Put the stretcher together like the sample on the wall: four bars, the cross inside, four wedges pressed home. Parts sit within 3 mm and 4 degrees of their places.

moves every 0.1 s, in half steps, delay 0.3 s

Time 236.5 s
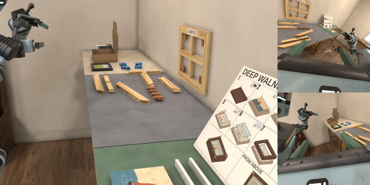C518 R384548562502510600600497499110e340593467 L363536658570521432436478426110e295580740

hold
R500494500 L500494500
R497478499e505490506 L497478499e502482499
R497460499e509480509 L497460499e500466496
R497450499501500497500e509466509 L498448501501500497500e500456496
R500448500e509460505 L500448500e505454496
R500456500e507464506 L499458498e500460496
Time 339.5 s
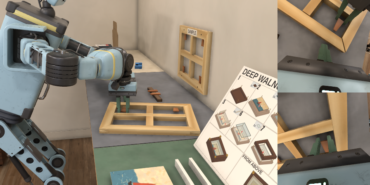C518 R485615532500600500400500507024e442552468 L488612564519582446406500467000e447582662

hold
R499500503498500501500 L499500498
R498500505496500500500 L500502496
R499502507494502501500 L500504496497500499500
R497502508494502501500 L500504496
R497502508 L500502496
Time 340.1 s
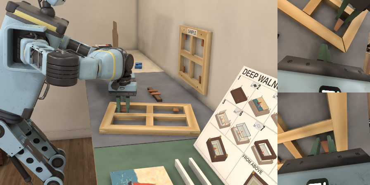C518 R485615532500600498400500507024e443552469 L488612564519582446406500467000e447582662

R499500507498500501500 L500502496
R500500504503500501500 L500504496
R501500506508500498500 L500504496
R501500506511500499500 L502502495
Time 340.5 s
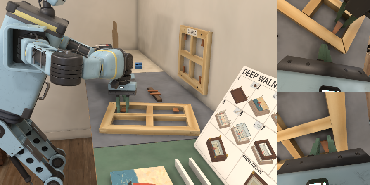C518 R485615534500600495400500508024e445552471 L488613563519582445406500467000e446583662

R500500504511500499500 L502502495500502500500
R500500504508500498500 L500502496
R500500504502500499500 L499500494
R501500506496500500500
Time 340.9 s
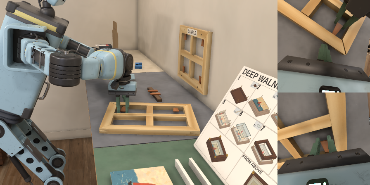C518 R485615535500600502400500508024e443553469 L489614562519582445405500468000e446583660

R501500511494500501500 L500500496
R500500500500500500500 L500500500
hold
R501500497500500500500
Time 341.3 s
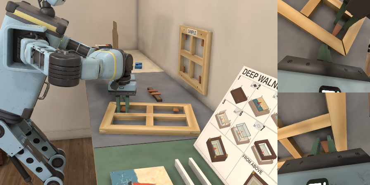C518 R485615536500600500400500509024e445553470 L489614562519582446405500468000e446583660

hold
hold
R500500500
hold
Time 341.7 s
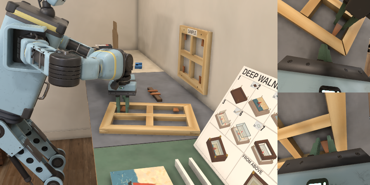C518 R485615535500600500400500508024e444553470 L489614561519582445405500468000e446583660

R500500496498500501500
R499500494
R500500491
R499500487
R499500487
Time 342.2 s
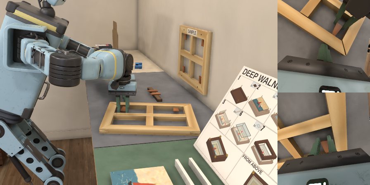C518 R485615534500600500400500508024e444553470 L489614561519582445405500468000e446583660

R500500491
hold
hold
hold
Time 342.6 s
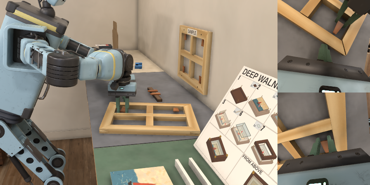C518 R485615532500600500400500508024e442553469 L489614561519582445405500468000e446583660

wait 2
R498500501497500499500 L502500499500498500500
R500500504493500499500
R501500506491500500500
R499500507489500501500
R499500507492500502500
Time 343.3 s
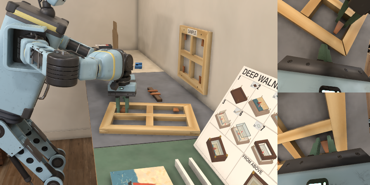C518 R484615532500600497400500508024e443553469 L489614561519582445406500467000e446583660

R501500506 L498500501
R500500504502500499500
R500500504508500498500
R500500504511500499500
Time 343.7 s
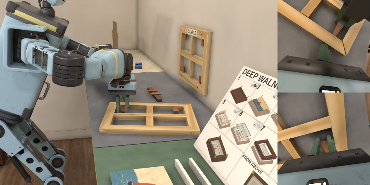C518 R484615534499600492400500508024e447553472 L489614561519582445406500467000e446583660

R500500504513500499500
R501500506509500500500
R501500506 L501500497
R501500506496498500500
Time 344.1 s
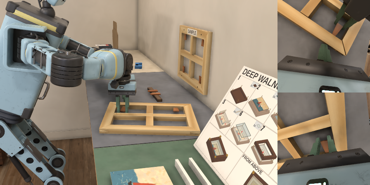C518 R485615535501600499400501508024e444553470 L489614561519582445406500467000e446583660

R500500509 L500500496
R500500509496500500500
R500500509
R502500508
